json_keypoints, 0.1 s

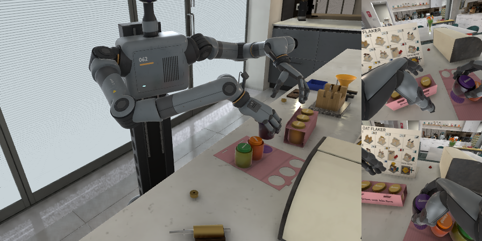R 520 258 103, -15 49 -86, 96 29 -1, 49, tips 18 13 124, 26 76 124, 6 80 125, -15 73 121. L 463 391 163, 25 -43 -87, -87 -49 0, 90, tips 17 7 124, 28 -100 125, 6 -100 125, -17 -99 121. Base. Camera 1218 -373 587, -82 34 -45, 41 91 -5
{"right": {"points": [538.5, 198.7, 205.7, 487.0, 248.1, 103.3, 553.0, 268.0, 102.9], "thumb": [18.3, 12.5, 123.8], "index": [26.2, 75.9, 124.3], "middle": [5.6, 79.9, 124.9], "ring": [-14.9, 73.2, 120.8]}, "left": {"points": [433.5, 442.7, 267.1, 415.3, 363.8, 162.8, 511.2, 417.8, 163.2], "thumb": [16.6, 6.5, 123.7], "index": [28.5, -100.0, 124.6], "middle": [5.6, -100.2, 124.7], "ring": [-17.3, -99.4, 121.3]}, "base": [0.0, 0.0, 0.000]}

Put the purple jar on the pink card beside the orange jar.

{"right": {"points": [538.4, 196.2, 174.0, 494.3, 248.8, 71.9, 546.3, 264.4, 71.9], "thumb": [19.8, 33.6, 120.7], "index": [25.2, 66.8, 122.7], "middle": [5.6, 71.1, 123.5], "ring": [-15.1, 71.9, 120.4]}, "left": {"points": [433.0, 441.3, 267.9, 414.9, 362.4, 163.6, 510.8, 416.5, 164.1], "index": [28.4, -99.2, 124.7], "middle": [5.6, -100.7, 124.5], "ring": [-17.1, -99.6, 121.2]}}
